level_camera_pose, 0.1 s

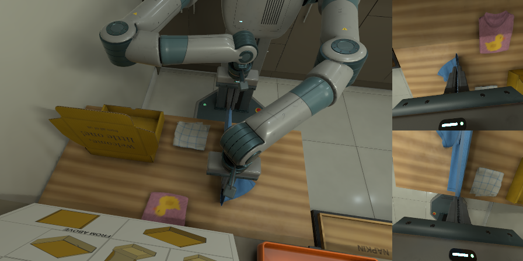R 133 672 523, 0 100 -1, -99 0 12, 3. L 96 673 222, 0 100 0, -99 0 12, 4. Base. Camera 835, 1 85 52, 100 -1 0
R533668381500600499401500512003 L524668306500600500401500512004 B500500500

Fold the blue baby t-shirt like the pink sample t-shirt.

R530671381500600499401500512000 L520671306500600500401500512000
